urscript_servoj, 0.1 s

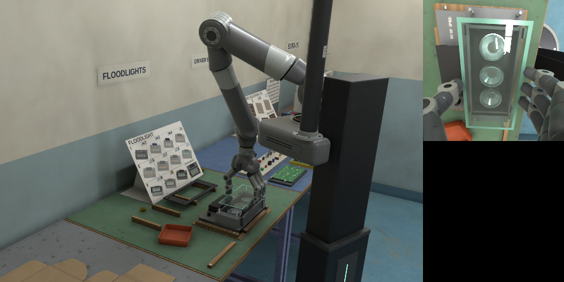R joints -45 57 -23 145 127 31 42, 299 76 116, 0 0 -100, -92 -40 0, 101, tips 0 -65 176, 30 58 178, 0 59 178, -30 59 178. Torso joints 989. Base. Camera -852 1114 830, 76 -57 -31, -59 -81 4
servoj([-0.7873, 0.9948, -0.3974, 2.5300, 2.2161, 0.5451, 0.7411])
rq_move(87)
set_thumb([0.000, -0.065, 0.176])
set_index([0.030, 0.058, 0.178])
set_middle([0.000, 0.059, 0.178])
set_ring([-0.030, 0.059, 0.178])
set_torso([0.989])
set_base([0.000, 0.000, 0.0000])

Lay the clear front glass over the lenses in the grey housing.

servoj([-0.7841, 0.9889, -0.3950, 2.5296, 2.2094, 0.5392, 0.7439])
rq_move(112)
set_thumb([0.000, -0.047, 0.176])
set_index([0.030, 0.049, 0.178])
set_middle([0.000, 0.049, 0.178])
set_ring([-0.030, 0.049, 0.178])
set_base([0.000, 0.000, 0.0001])
